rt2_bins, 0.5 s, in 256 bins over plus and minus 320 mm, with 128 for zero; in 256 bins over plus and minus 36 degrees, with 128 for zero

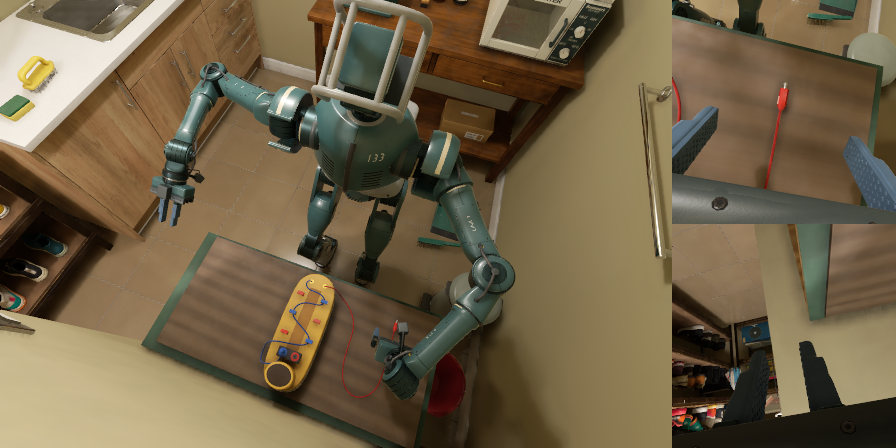R 402 -473 173, 74 -2 -67, 2 100 -1, 28. L 471 279 109, -51 0 -86, -1 100 0, 110. Base. Camera 636 130 1040, -42 -13 -90, -36 93 3

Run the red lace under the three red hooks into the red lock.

0 128 128 128 128 128 128 190 124 128 121 128 128 128 121 128 128 128
